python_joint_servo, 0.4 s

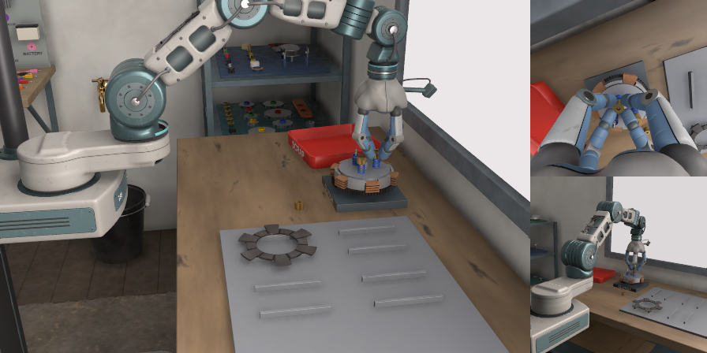R joints -6 4 44 65 -1 71 156, 714 45 108, 0 0 -100, -89 -46 0, 18, tips 0 -18 157, 18 0 157, 0 19 157, -19 0 158. Torso joints 533. Base. Camera 355 -1121 582, 9 91 -41, 99 -11 -2
arm.servo_j([-0.110, 0.061, 0.764, 1.141, -0.015, 1.236, 2.729])
arm.gripper.move(0.018)
arm.move_thumb(0.000, -0.018, 0.157)
arm.move_index(0.018, 0.000, 0.157)
arm.move_middle(0.000, 0.019, 0.157)
arm.move_ring(-0.019, 0.000, 0.158)
torso.move(0.533)
base.move(0.000, 0.000, 0.000)

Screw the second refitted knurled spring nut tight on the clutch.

arm.servo_j([-0.008, -0.079, 0.763, 1.134, -0.009, 1.247, 1.821])
arm.gripper.move(0.025)
arm.move_thumb(0.000, -0.023, 0.157)
arm.move_index(0.022, 0.000, 0.157)
arm.move_middle(0.000, 0.022, 0.157)
arm.move_ring(-0.022, 0.000, 0.158)
